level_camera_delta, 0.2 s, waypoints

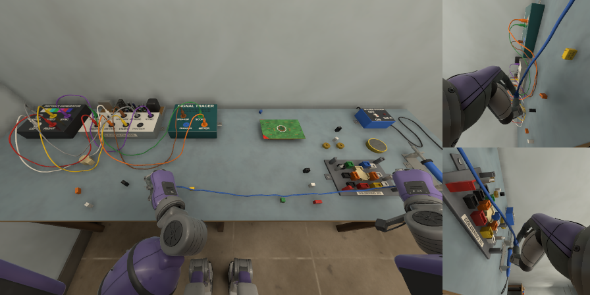R 569 435 160, 79 60 15, 2 -26 97, 1, tips 18 35 106, 19 57 108, 7 45 63, -10 43 56. L -214 435 160, -78 60 16, 0 26 -97, 1, tips 17 -35 106, 19 -58 108, 6 -45 63, -10 -43 56. Base. Head 0 55. Camera 1324, 0 82 57, 100 0 0

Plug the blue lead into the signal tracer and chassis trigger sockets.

R500500500499500500499t501504498i500496498m500499501r500500500 L500500500499500500499t500496499i501504498m500501500r500501501 B500505500
